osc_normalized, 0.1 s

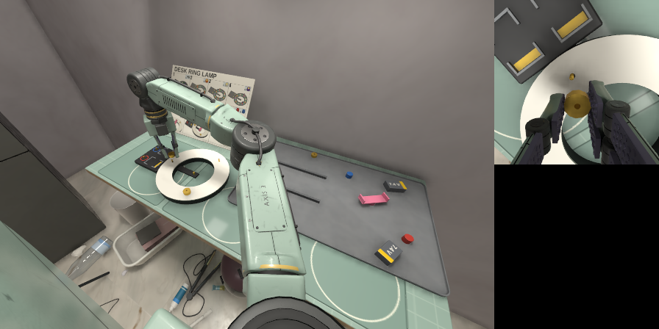R 567 541 84, -1 -1 -100, 81 -59 0, 22. Base. Head 28 43. Camera 229 40 520, 64 35 -68, 47 -88 0

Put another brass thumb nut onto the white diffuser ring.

[-0.002, 0.010, -0.001, 0.002, -0.001, 0.011, 0.79, 0.000, 0.000, 0.000, 0.000, 0.000]
